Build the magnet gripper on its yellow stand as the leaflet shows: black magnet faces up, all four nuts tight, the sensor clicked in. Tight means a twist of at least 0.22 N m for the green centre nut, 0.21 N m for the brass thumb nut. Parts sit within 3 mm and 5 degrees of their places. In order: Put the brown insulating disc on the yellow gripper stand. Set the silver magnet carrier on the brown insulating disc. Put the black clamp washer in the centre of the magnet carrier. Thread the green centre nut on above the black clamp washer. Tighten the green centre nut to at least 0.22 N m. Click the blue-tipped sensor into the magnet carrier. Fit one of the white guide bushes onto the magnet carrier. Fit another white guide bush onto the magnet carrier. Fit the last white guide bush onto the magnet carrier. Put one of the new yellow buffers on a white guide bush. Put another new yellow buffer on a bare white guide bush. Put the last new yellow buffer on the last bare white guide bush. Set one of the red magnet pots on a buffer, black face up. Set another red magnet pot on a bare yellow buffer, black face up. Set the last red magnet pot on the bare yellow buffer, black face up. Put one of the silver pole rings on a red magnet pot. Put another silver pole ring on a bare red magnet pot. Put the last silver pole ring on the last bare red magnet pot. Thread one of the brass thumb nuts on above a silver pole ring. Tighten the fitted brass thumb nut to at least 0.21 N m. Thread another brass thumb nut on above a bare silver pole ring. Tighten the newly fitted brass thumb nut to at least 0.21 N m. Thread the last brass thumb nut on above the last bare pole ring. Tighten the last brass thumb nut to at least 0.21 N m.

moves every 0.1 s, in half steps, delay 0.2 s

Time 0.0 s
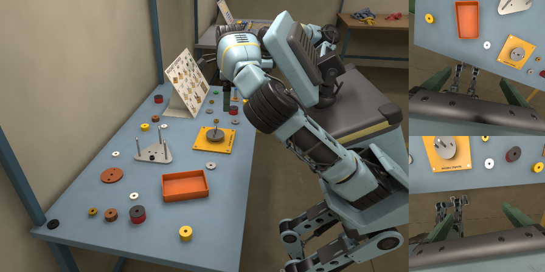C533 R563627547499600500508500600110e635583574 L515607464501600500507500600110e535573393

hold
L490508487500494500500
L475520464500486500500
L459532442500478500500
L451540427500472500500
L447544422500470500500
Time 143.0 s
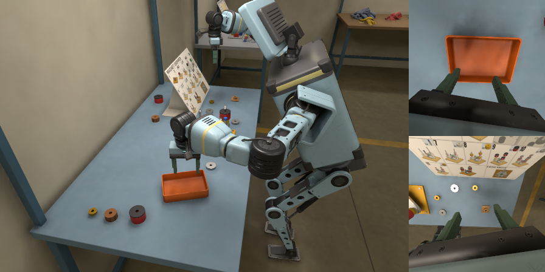C533 R511625631500600500493500600074e576594665 L482675452500600500400500501074e545620406

B488476521
B487474523
B486473525
B486471526
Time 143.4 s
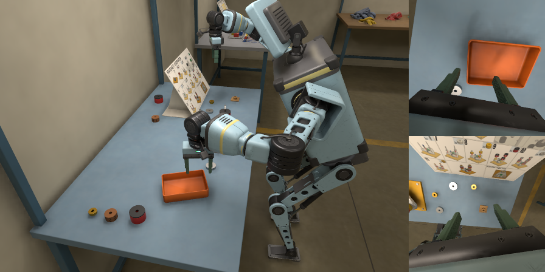C533 R512625632500600500488500599074e575594669 L492675452500600500400500495074e556620409

B485470526
B485469527
B484468529
B484466530
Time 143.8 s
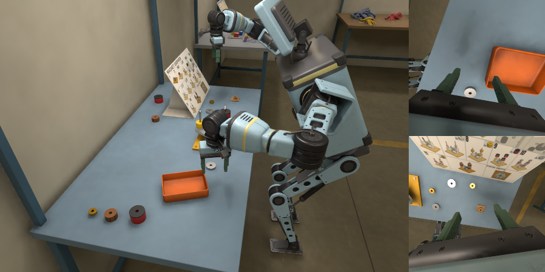C533 R513625635500600500479500598074e573594678 L510675454500600500401500487074e580620418

B483465531
B482464532
B482464532
B482463532
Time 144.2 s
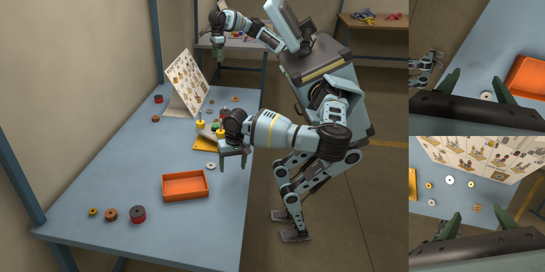C533 R515625638500600500470500595074e570594686 L528675457500600500403500477074e601620428

B482462534
B481461535
B481460535
B480460535
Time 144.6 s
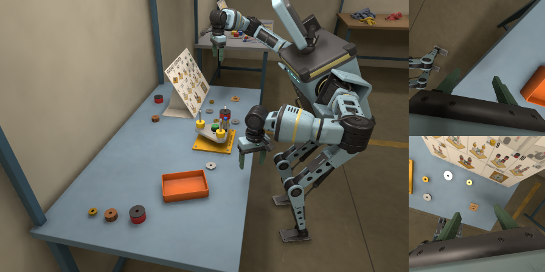C533 R516625641500600500461500592074e566594694 L547675462500600500405500468074e623620441

B480460536
B480459536
B481459536
B481459536
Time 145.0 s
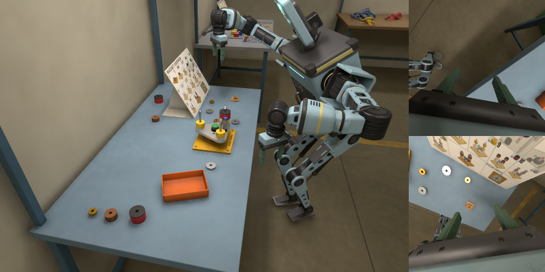C533 R517625644500600500451500587074e561594703 L568675470500600500409500458074e646620457

B480458537
B479458537
B480458537
B480459537
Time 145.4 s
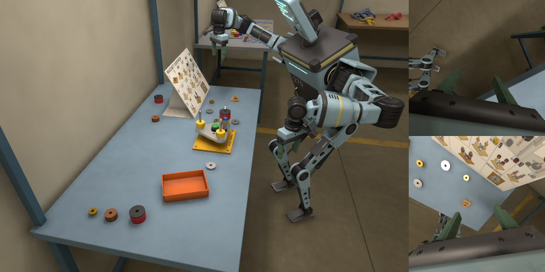C533 R517625647500600500443500582074e556594709 L584675479500600501414500449074e661620471

B480459537
B480459536
B480459536
B481459536
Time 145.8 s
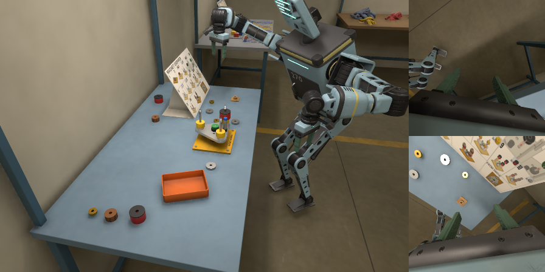C533 R518625652500600500433500574074e547594719 L606675493500600501421500439074e684620498

B481460535
B481461534
B481462534
B481462534
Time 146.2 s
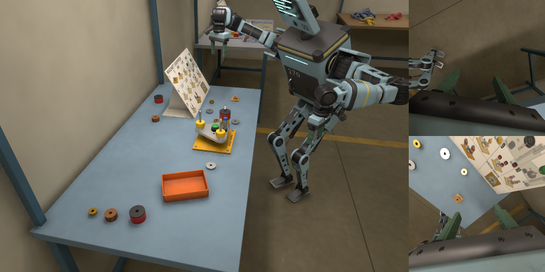C533 R517625655500600500426500567074e542594724 L620674506500600500427500431074e696620514

B482463533
B483463532
B483465531
B483466530
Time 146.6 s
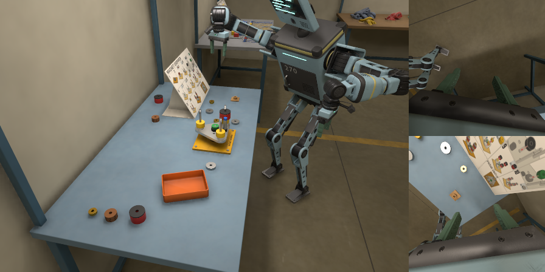C533 R517625659500600500419500558074e532594730 L636674522500600500436500424074e712620542

B483467530
B484468529
B485469528
B486470526
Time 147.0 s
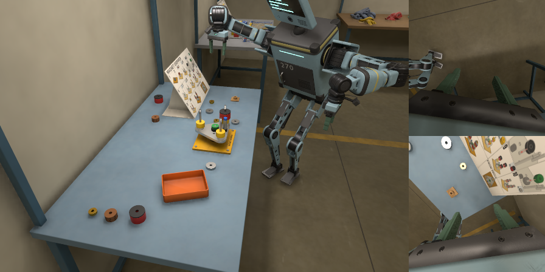C533 R516625662500600500414500551074e525594734 L647674537500600500443500418074e721620563

B486471525
B486473524
B487474523
B488476521
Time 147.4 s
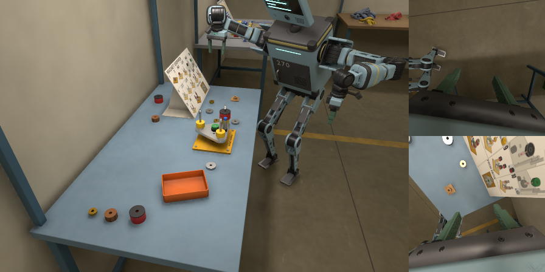C533 R515625664500600500410500544074e518594737 L655675550500600500449500414074e727620582

B489478520
B489479519
B490480518
B491482516
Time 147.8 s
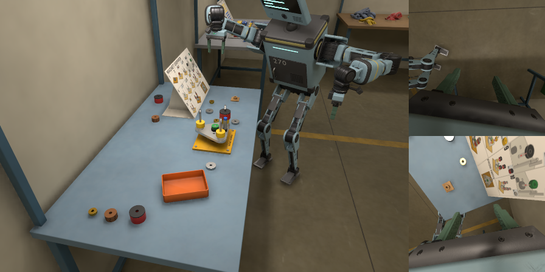C533 R514625666500600500408500539074e514594739 L661674560500600500454500411074e730620594

B492484514
B493486513
B493487512
B494489510
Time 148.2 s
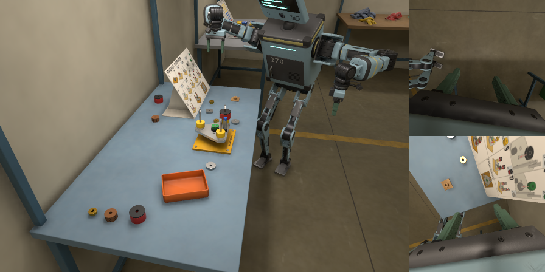C533 R513625668500600500406500534074e509594740 L665674569500600500459500409074e732620606

B495491508
B496492506
B497494505
B498496504
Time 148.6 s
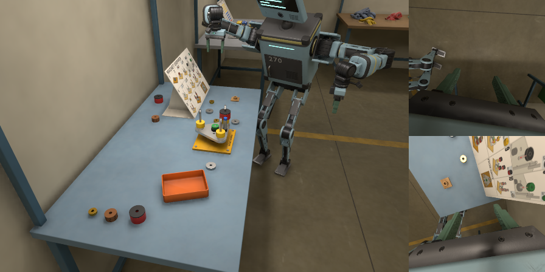C533 R513625669500600500405500531074e507594741 L668674574500600500462500408074e734620614

hold
B500498501
B501496503
B502491507
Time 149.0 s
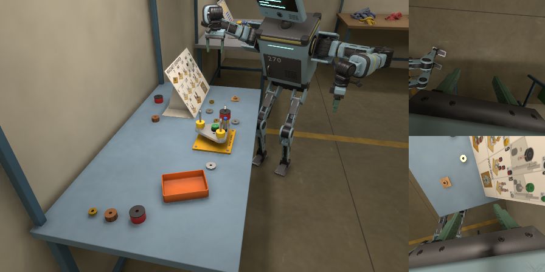C533 R513625669500600500405500530074e506594741 L669674577500600500463500407074e734620617

B502486510
B503482514
B504478517
B505474520
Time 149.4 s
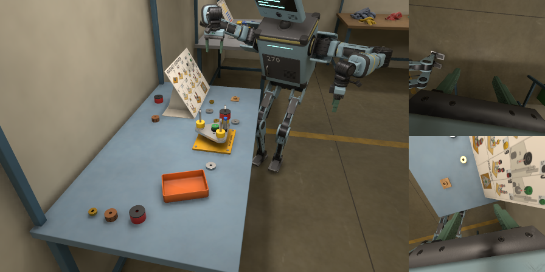C533 R511625668500600500404500528074e502594740 L669675578500600501465500406074e733620620

B505470522
B506468524
B507466526
B507464528
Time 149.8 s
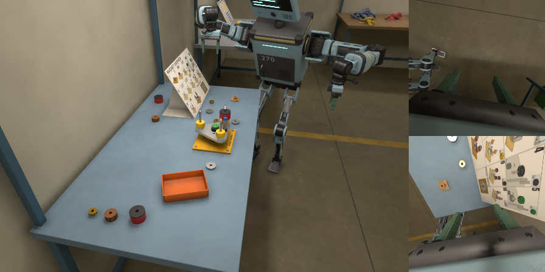C533 R504625664500600500402500522074e489594735 L667675586500600500471500404074e728620633

B507463528
B507463528
B507463528
B507464527
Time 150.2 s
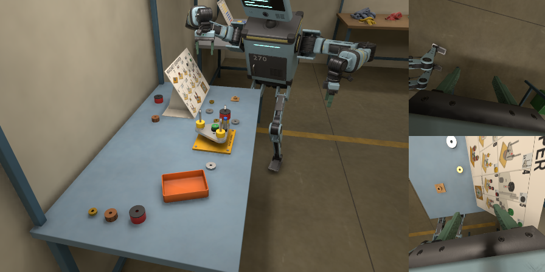C533 R496625660500600500401500514074e478594730 L665675593500600500478500402074e723620643

B506466526
B506469524
B505472521
B504475519
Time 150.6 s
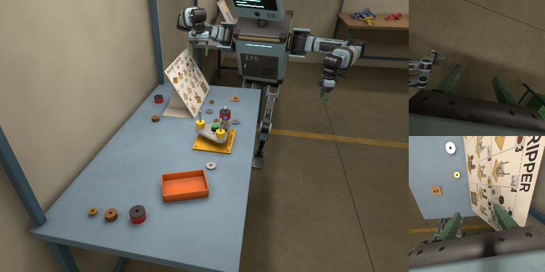C533 R487625653500600500400500505074e461594721 L661674603500600500487500401074e714620659

B504479517
B503483513
B502487509
B501492506
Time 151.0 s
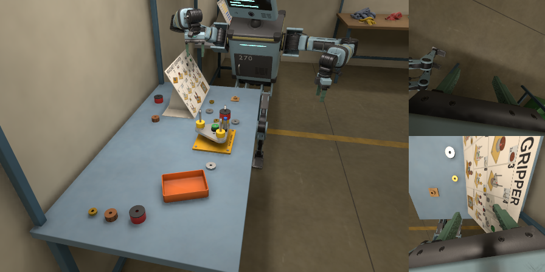C533 R482625649500600500400500500074e453594716 L659674608500600500493500400074e709620667

hold
hold
hold
R471486497
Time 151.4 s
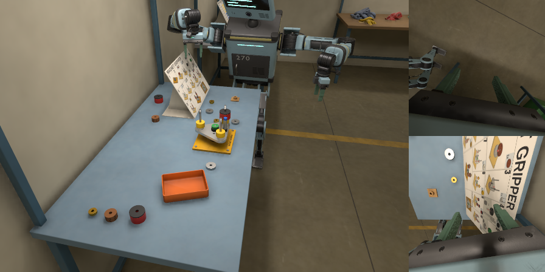C533 R481625648500600500400500498074e452594715 L658674610500600500494500400074e708620669

R438470497
R414460495
R403460494
R395468493e503490503
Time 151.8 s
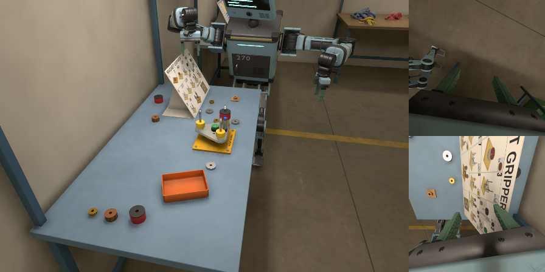C533 R475621648500600500400500498074e452594715 L659675610500600500494500400074e708620668

R391476495e505490497
R388490495e506496489
R390508494e507502485
R399534491
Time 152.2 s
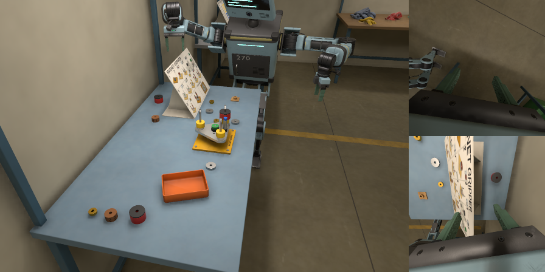C533 R450614646501600500400501498074e452593715 L659675610500600500494500400074e708620669

R415560488
R442588487
R468604485
R486610486
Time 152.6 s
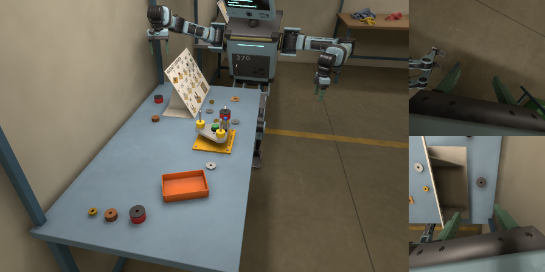C533 R430623644501600500400501498074e452598712 L659675610500600500494500400074e708620669

R494610485e482544506
R497612485e486544502
R496612486e490542497
R494612485
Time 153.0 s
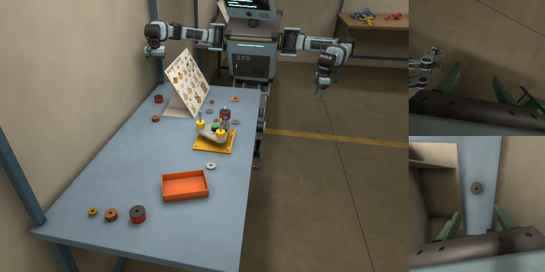C533 R427644641500600500400500498074e448606713 L658675610500600500494500400074e708620668

R496608486
R496590489
R496566492
R499534494
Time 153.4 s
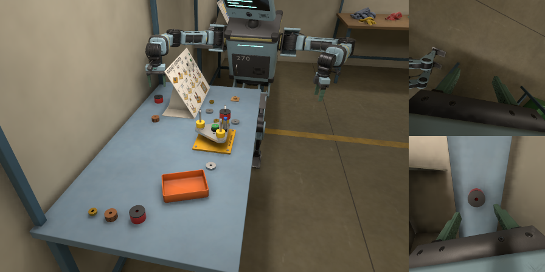C533 R426668638500600500400500499074e447616712 L659674610500600500494500400074e708620669

hold
hold
hold
hold
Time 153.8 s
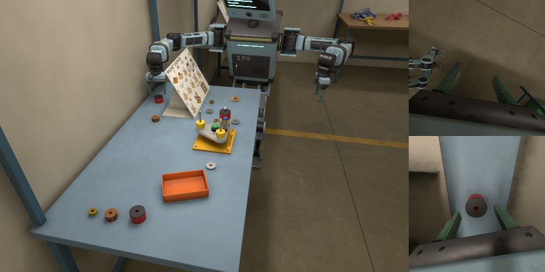C533 R425677637500600500400500499074e447620711 L659674610500600500494500400074e708620669

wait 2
R500520500
R500540497
R500548497
R501538498
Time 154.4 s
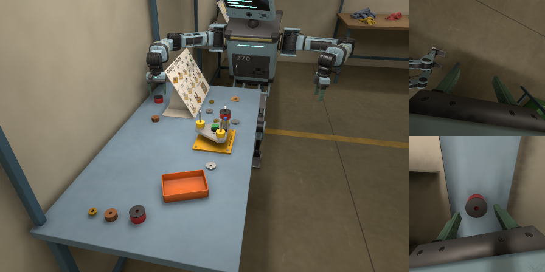C533 R425680637500600500400500499074e447622710 L659675610500600500494500400074e708620668

R500522500e501504498
Re501496498
R500500500
R500502500501500498468
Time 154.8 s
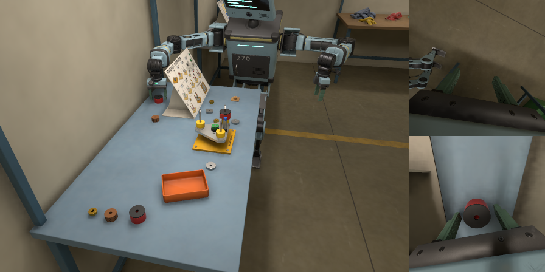C533 R425687636500600500400500499074e448624710 L658674610500600500494500400074e708620669

hold
hold
hold
hold
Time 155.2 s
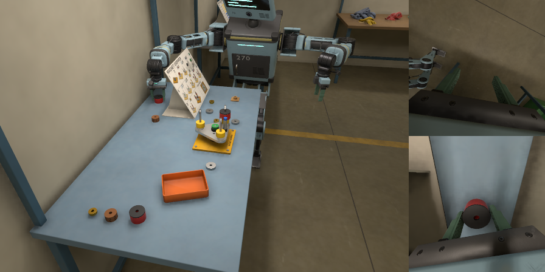C533 R425687636500600500400500499053e448624709 L659675610500600500494500400074e708620668

hold
R502468504 L500508500
R502434507 L500516497
R504402508 L501512498
R506388512
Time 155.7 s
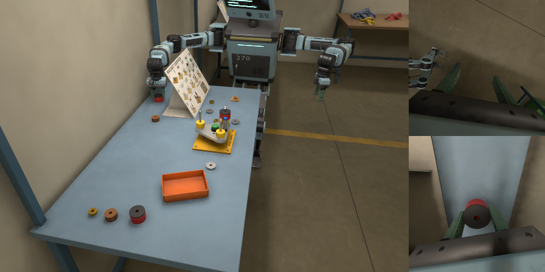C533 R425681637500600500400500499053e447621711 L658676609500600501494501400074e708620668

R504382514e500448513 Le500502500
R504386514500502500500e504450508
R504386511e510450503
R506388512e513452500
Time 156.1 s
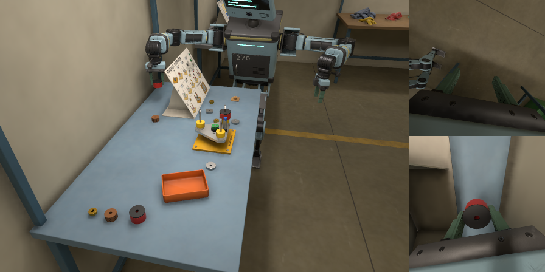C533 R426657640500600500400500499053e447611714 L658677609500600500494500400074e708620668

R506384512e518450497
R508386512e522450492
R522392510e523452493 L500502500
R542398508499500502500e520456498
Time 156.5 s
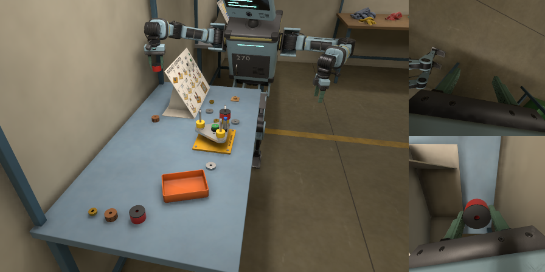C533 R427636642501600500400501499053e449603713 L659677609500600500494500400074e708621668

R567420505e513466506
R588442502e511472506
R602462500e506480505
R609478498e506486502
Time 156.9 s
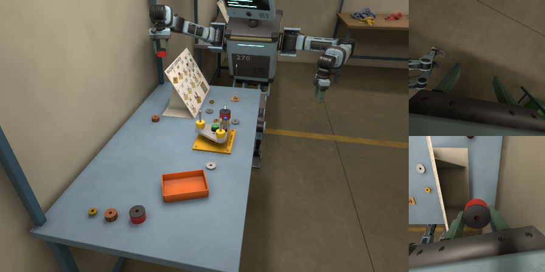C533 R439617644500600499400500499053e453594713 L658677609500600500494500400074e708621668

R611490496e508490496
R612496498e510492490
R615502497e513492487
R612506498e517492483
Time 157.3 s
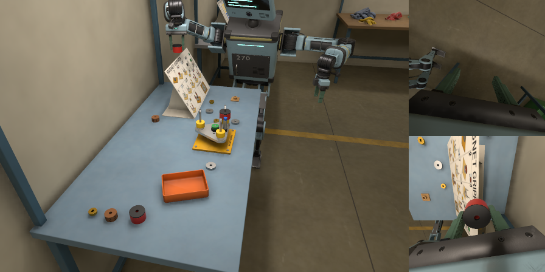C533 R465612644499600500400499499053e455590713 L658677609500600500494500400074e708621668

R612512498e520490478
R612516498e523492475
R612520498e527492470
R608524497e529494467
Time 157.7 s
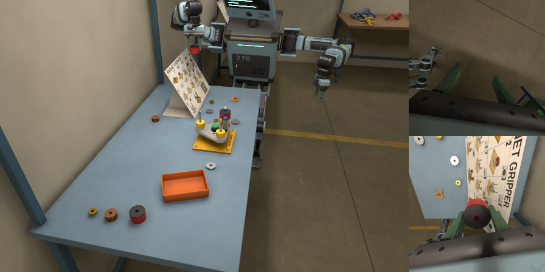C533 R486614644499600500400499499053e458589710 L658677609500600500494500400074e708621668

R591522498e527496470
R568518498e520500478
R537508499e512500489
Re504498498
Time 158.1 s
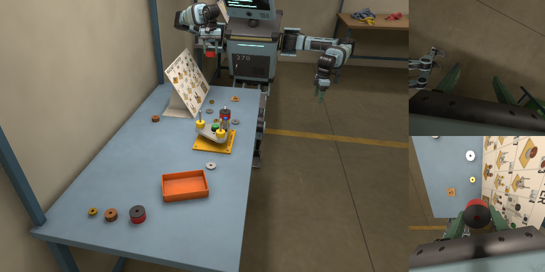C533 R507619643499600500400499499053e464587703 L659677609500600500494500400074e708620668

hold
hold
hold
B500502499
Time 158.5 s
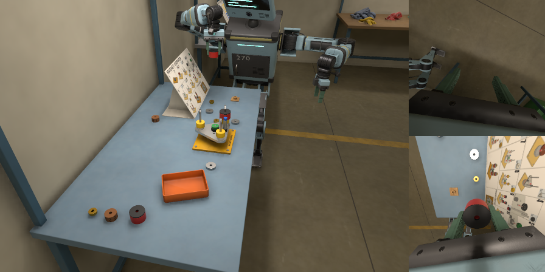C533 R510620643500600500400500499053e465587702 L658677609500600500494500400074e708621668

B500506496
B500511492
B500515489
B500519486
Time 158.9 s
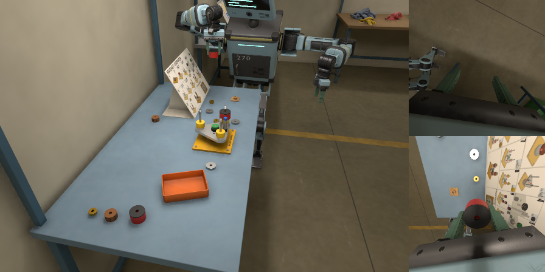C533 R510620643500600500400500500053e467587703 L659677608500600500493500400074e709621666

B499523483
B499527480
B500530478
B500532477
